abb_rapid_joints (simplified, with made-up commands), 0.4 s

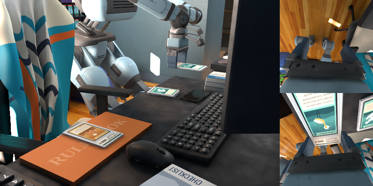R joints 95 44 -121 96 91 -63 51, 602 -299 85, 0 0 -100, 0 -100 0, 79. L joints 62 6 -80 91 62 -96 81, 505 -78 93, 0 0 -100, 0 -100 0, 94. Torso joints 258. Camera 1059 -1328 341, -50 80 -33, 85 53 1
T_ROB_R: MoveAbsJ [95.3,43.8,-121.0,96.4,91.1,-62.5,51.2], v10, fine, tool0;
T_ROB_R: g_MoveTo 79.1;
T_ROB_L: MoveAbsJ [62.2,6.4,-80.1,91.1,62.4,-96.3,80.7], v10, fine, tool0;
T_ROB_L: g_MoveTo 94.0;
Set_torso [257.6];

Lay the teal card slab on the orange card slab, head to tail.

T_ROB_R: MoveAbsJ [95.0,45.7,-120.7,95.0,91.4,-62.8,47.9], v50, fine, tool0;
T_ROB_R: g_MoveTo 69.3;
T_ROB_L: MoveAbsJ [62.2,6.4,-80.1,91.0,62.3,-96.3,80.7], v10, fine, tool0;
